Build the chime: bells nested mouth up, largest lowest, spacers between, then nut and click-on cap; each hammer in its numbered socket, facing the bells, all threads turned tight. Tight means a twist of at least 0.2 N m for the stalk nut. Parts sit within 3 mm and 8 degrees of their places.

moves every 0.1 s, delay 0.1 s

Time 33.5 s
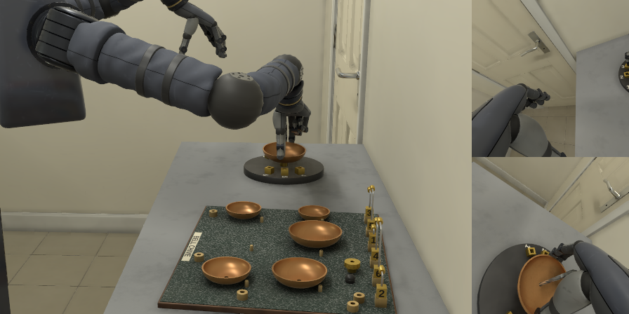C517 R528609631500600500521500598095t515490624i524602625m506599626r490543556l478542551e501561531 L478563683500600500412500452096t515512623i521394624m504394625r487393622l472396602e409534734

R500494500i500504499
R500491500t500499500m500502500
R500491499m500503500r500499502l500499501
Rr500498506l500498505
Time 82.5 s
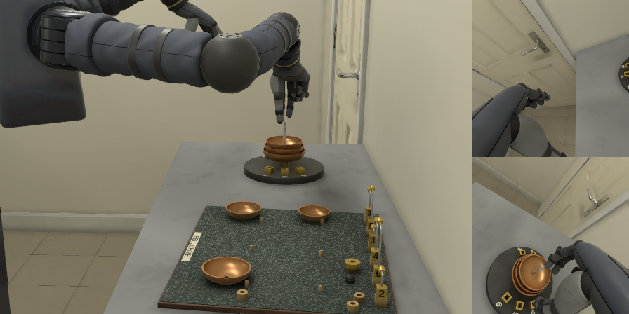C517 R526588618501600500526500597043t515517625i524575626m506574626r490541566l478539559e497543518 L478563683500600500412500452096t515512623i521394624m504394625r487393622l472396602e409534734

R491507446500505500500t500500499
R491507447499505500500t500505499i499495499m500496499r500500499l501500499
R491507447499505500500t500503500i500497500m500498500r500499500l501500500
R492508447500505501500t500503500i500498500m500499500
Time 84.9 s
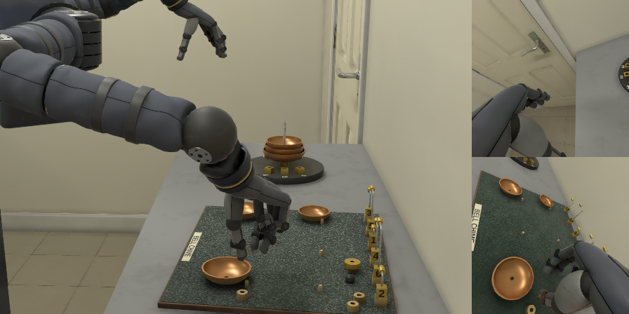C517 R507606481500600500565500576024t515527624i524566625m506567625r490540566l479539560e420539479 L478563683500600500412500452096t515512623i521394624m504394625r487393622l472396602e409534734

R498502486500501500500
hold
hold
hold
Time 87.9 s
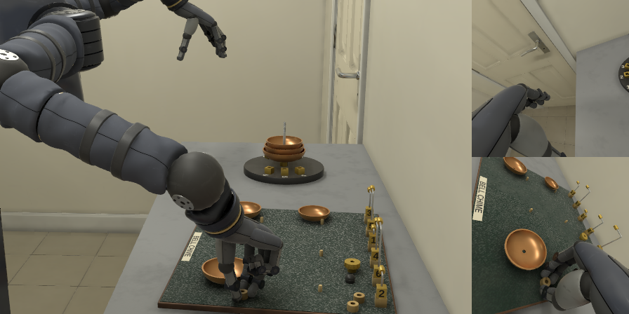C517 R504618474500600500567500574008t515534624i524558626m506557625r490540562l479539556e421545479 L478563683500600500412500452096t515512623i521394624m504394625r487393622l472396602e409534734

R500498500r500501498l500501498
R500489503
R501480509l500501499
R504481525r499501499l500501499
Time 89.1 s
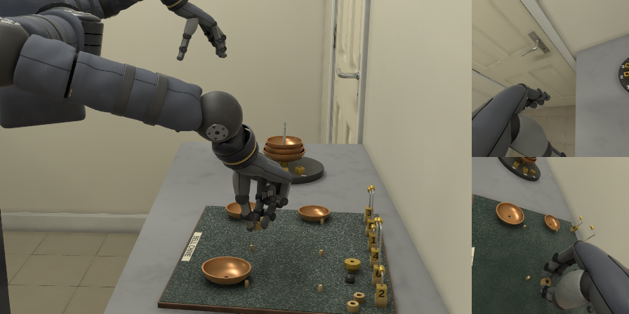C517 R510606513500600500567500574007t515535624i524557626m506557625r490541558l478541553e423533479 L478563683500600500412500452096t515512623i521394624m504394625r487393622l472396602e409534734

R510490555e527494501
R509491554e530498502
R509490554e533501503
R509490555e538504505
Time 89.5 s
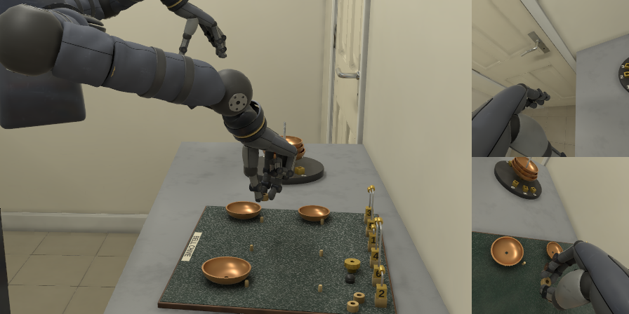C517 R514602537500600500567500574007t515535624i524557626m506557625r490541558l478541553e434530479 L478563683500600500412500452096t515512623i521394624m504394625r487393622l472396602e409534734

R509490555e541510507
R509490554
R509490554
R509491554
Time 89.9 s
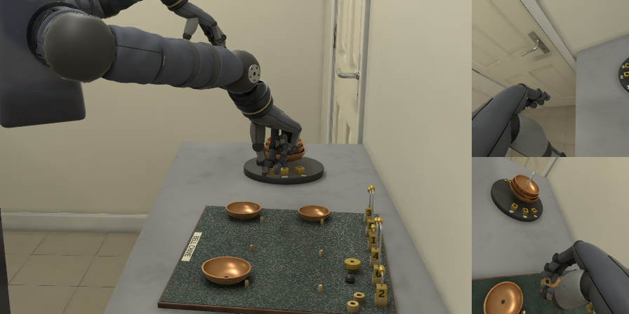C517 R517598560500600500567500574007t515535624i524557626m506557625r490541558l478541553e451533482 L478563683500600500412500452096t515512623i521394624m504394625r487393622l472396602e409533734

R509490555
R509490555
R509490555
R509490554
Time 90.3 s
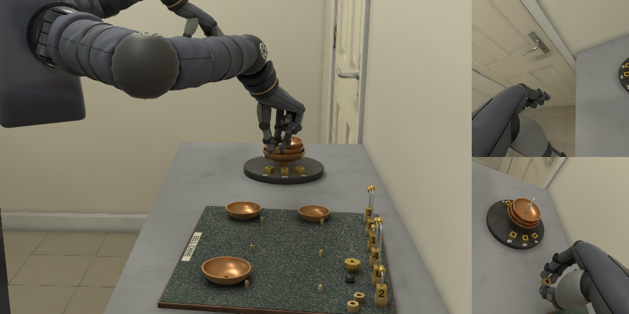C517 R521594583500600500567500574007t515535624i524557626m506557625r490541558l478541553e472541492 L478563683500600500412500452096t515512623i521394624m504394625r487393622l472396602e409533734

R509490554
R509490554
R509490554e537507547
R509493553e533502550
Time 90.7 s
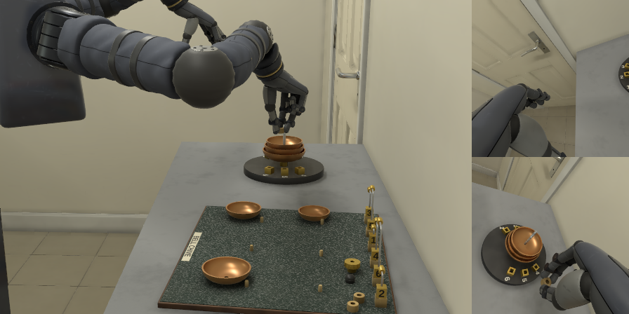C517 R524589607500600500567500574007t515535624i524557626m506557625r490541558l478541553e491547510 L478563683500600500412500452096t515512623i521394624m504394625r487393622l472396602e409533734

R508496551
R506501541
R504504528
R502504513
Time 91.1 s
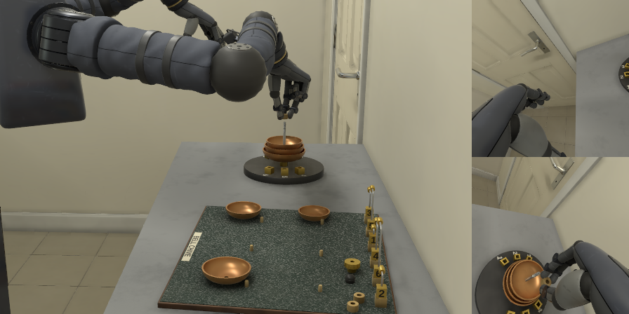C517 R528588628500600500567501574007t515535624i524557626m506557625r490541558l478541553e502549530 L478563683500600500412500452096t515512623i521394624m504394625r487393622l472396602e409534734

hold
R500500499
hold
hold
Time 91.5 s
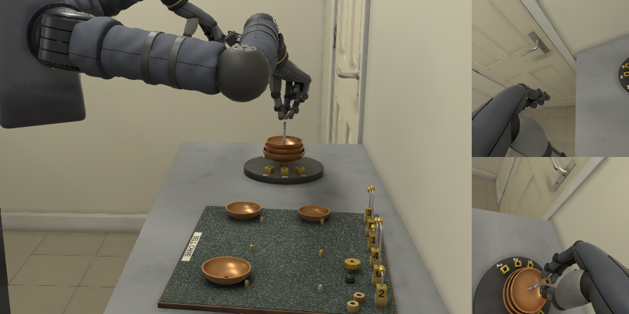C517 R528589631500600500567500574007t515535624i524557626m506557625r490541558l478541553e504550533 L478563683500600500412500453096t515512623i521394624m504394625r487393622l472396602e409534734

R499502500
R498505499
R498506499
R500506499
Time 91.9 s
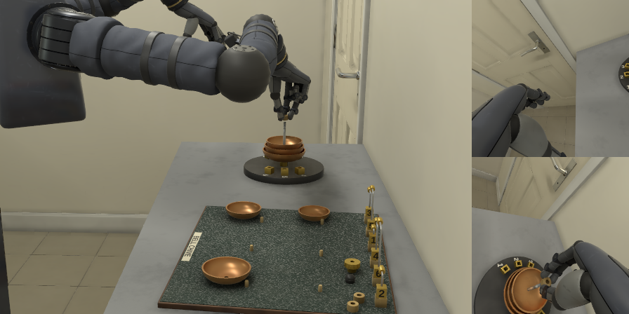C517 R528590631500600500567500574007t515535624i524557626m506557625r490541558l478541553e503550533 L478563683500600500412500452096t515512623i521394624m504394625r487393622l472396602e409534734

hold
R500502500
hold
hold
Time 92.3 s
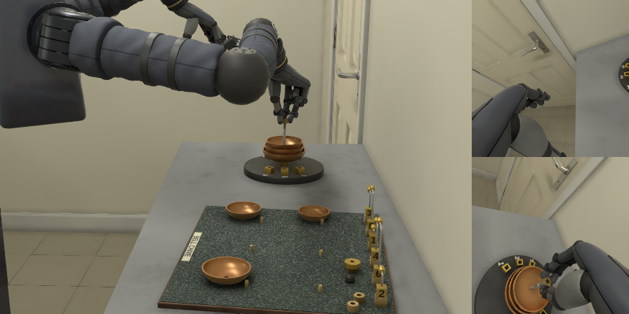C517 R528591631500600500567500574007t515535624i524557626m506557625r490541558l478541553e503551533 L478563683500600500412500452096t515512623i521394624m504394625r487393622l472396602e409534734

R499510500
R500520500
R500526500
R500526500
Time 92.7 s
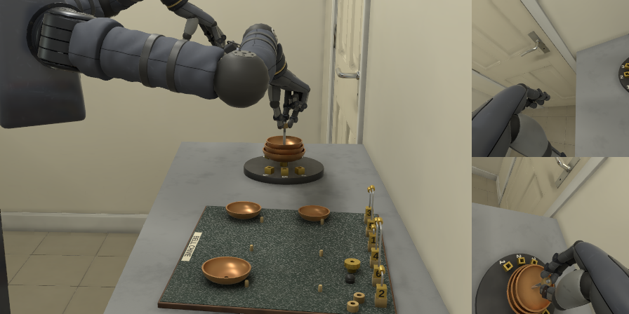C517 R528596631500600500567500574007t515535624i524557626m506558625r490541558l478541553e503552532 L478563683500600500412500452096t515512623i521394624m504394625r487393622l472396602e409534734

R499522500
R499516500
R499508500
hold
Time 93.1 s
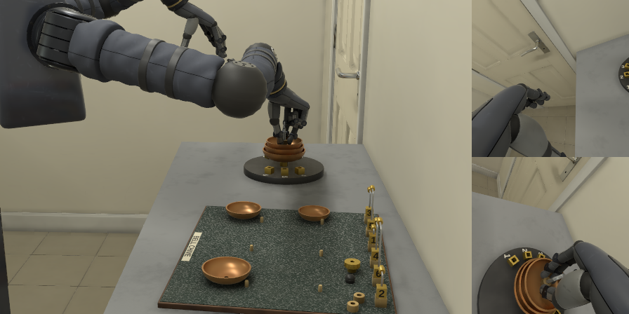C517 R528605631500600500567500574007t515535624i524557626m506558625r490541558l478541553e502557532 L478563683500600500412500452096t515512623i521394624m504394625r487393622l472396602e409534734

hold
R500499500t501504499m500498500r500501499
R500498500t500501500i500499500m500499500
R500497500t500499500i500501500m500501500r500499500
R500496500t500498500i500502500m500502500r500499501
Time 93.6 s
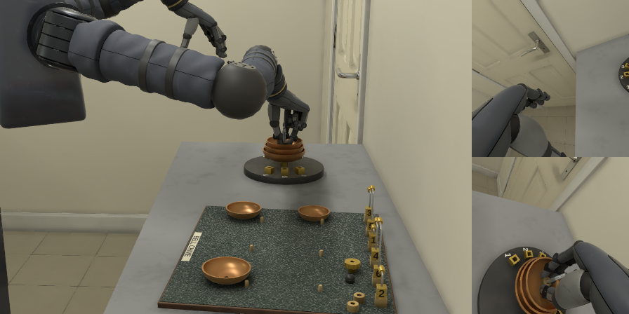C517 R528605631500600500567500574008t515535624i524557626m506558626r490542558l478541553e502557532 L478563683500600500412500452096t515512623i521394624m504394625r487393622l472396602e409534734

R499488500t500497500i500503500m500503500
R499477500t500496500i500504500m500504500
R500465500t500489500i500513499m500512499r500500502l500498502e503484500
R500460496t500482500i499518500m500518500l500499504e502481497
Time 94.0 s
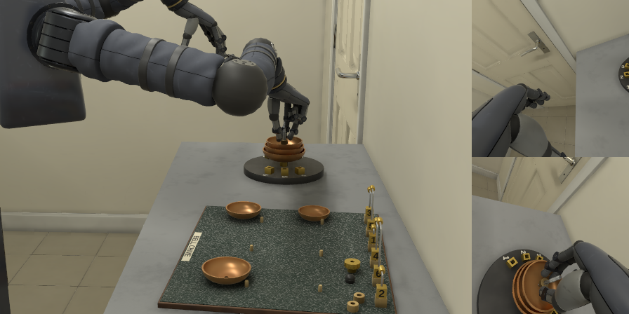C517 R528600631500600500567500574015t515532624i524561626m506561626r490541558l478541553e503555532 L478563683500600500412500452096t515512623i521394624m504394625r487393622l472396602e409534734

R496468480500498500500t500476500i499523500m500520500r500500502e495483483
R492484463500496500500t500475500i500524500m500523500r500500502l500500503
R490497451500495500500t500484499r500500502
R489504446500494500500t500492499i500508499m500510499r500500502l500500502
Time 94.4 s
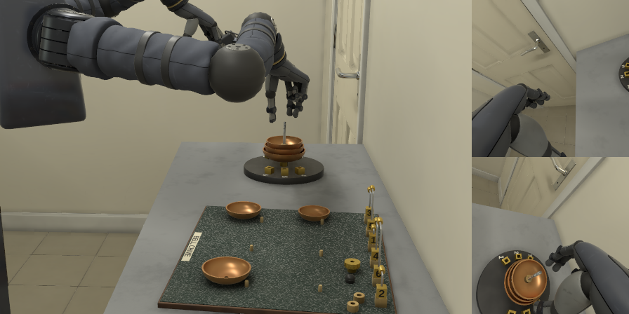C517 R526588623500600500565500576066t515506625i524587626m506586626r490541561l478540557e500548525 L478563683500600500412500452096t515512623i521394624m504394625r487393622l472396602e409534734

R488507445500494501500t500498500m500503500r500500502l501500501
R488508447500494501500r500500502l501500501
R489508447500494500500r500500502
R489508446499494500500r500500502l500499501
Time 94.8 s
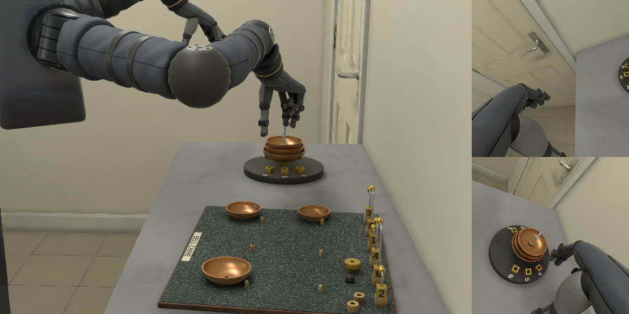C517 R522590600500600500558500581082t515498624i524595625m506595625r490541564l478540559e485546503 L478563683500600500412500453096t515512623i521394624m504394625r487393622l472396602e409534734

R488508446499495501500
R488507446500495501500r500499501
R489507446500494500500
R489508447500494500500
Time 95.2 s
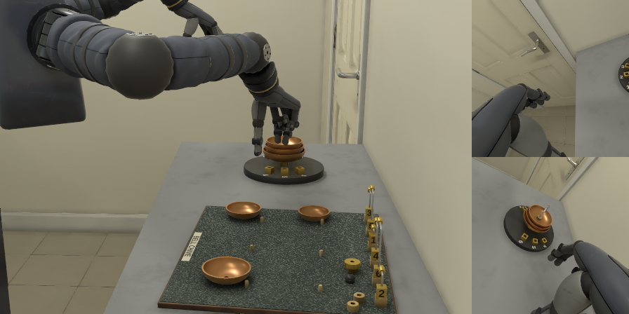C517 R517593577500600500552500586082t515498625i524595625m506595626r490540566l478539560e465538488 L478563683500600500412500453096t515512623i521394624m504394625r487393622l472396602e409534734

R489508447499494500500
R489508446499494501500e459490489
R489508446500494501500e462494492
R489508446500494500500e464497494
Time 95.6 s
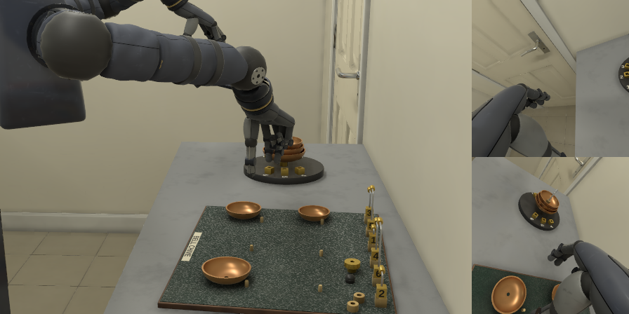C517 R513596554500600500544500590082t515498625i524595625m506595626r490540566l478539560e446532481 L478563683500600500412500453096t515512623i521394624m504394625r487393622l472396602e409534734

R489508446499493500500e470501496
R489507446499493500500
R489508446500494500500
R488508446500494500500
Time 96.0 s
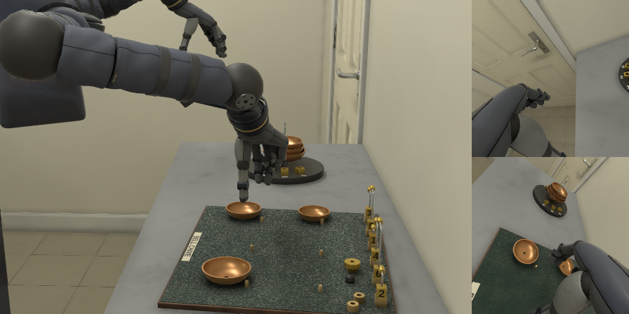C517 R508599531500600500536500593082t515498625i524595625m506595626r490540566l478539560e432532479 L478563683500600500412500452096t515512623i521394624m504394625r487393622l472396602e409534734

R488508447499494500500
R489507447499494501500
R489507448499494501500
R490507450499494500500
